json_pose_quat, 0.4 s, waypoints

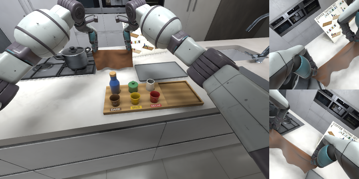R 984 43 1084, -2 0 -100, 96 28 -2, 0, tips 20 48 154, 26 64 155, 6 60 154. L 945 263 1090, -1 -1 -100, -100 -4 1, 0, tips 19 -49 153, 28 -62 155, 6 -62 154. Base. Head 0 42. Camera 231 0 1362, 74 0 -67, 0 -100 0
{"right": {"position": [0.984, 0.043, 1.084], "rotation": [0.009, -0.599, -0.801, 0.008], "gripper": 0.000, "thumb": [0.020, 0.048, 0.154], "index": [0.026, 0.064, 0.155], "middle": [0.006, 0.060, 0.154]}, "left": {"position": [0.945, 0.263, 1.090], "rotation": [0.006, 0.720, -0.694, 0.001], "gripper": 0.000, "thumb": [0.019, -0.049, 0.153], "index": [0.028, -0.062, 0.155], "middle": [0.006, -0.062, 0.154]}, "base": [0.000, 0.000, 0.000], "head": [-0.002, 0.732]}

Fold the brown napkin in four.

{"right": {"position": [1.012, 0.047, 1.092], "rotation": [0.004, -0.600, -0.800, 0.005], "thumb": [0.024, 0.081, 0.140], "index": [0.029, 0.045, 0.146], "middle": [0.007, 0.052, 0.150]}, "left": {"position": [0.973, 0.268, 1.098], "rotation": [0.001, 0.721, -0.693, 0.004], "gripper": 0.001, "thumb": [0.025, -0.078, 0.141], "index": [0.029, -0.043, 0.146], "middle": [0.007, -0.054, 0.150]}}
